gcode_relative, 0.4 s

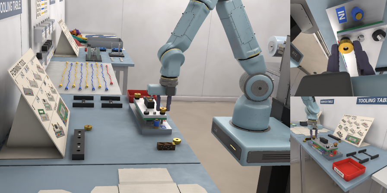R 435 52 88, 0 0 -100, 100 -1 0, 26. Base. Camera 748 1255 480, -18 -94 -27, -98 17 7

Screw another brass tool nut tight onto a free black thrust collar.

G91 G1 X5.8 Y10.3 Z-1.2 A-0.4 B0.3 C-50.3 S0.0
